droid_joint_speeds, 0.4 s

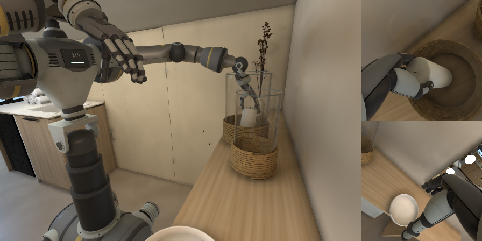R joints 88 51 -60 132 69 -103 72, 445 -144 1264, 0 0 -100, 100 0 0, 81, tips 13 -10 103, 18 89 104, 3 90 105, -11 90 102, -24 88 86. L joints 99 47 -123 50 110 -58 7, 628 455 1061, -35 -4 -94, -93 -13 35, 62, tips 22 -34 102, 20 -111 91, 2 -107 102, -15 -94 101, -29 -99 77. Torso joints 338. Camera 704 -422 1285, -41 86 -31, 91 42 -6

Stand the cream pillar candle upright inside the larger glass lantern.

[0.00, 0.00, 0.00, 0.00, 0.00, 0.00, 0.00, 0.00, 0.000, 0.000, 0.000, 0.000, 0.000, 0.000, 0.000, 0.000, 0.000, 0.000, 0.000, 0.000, 0.000, 0.000, 0.000, -0.01, 0.00, 0.00, -0.01, 0.00, 0.01, -0.01, 0.45, -0.004, 0.035, 0.024, 0.005, -0.019, -0.016, -0.003, -0.034, -0.017, -0.014, -0.039, -0.013, 0.000, 0.000, 0.000, 0.000]
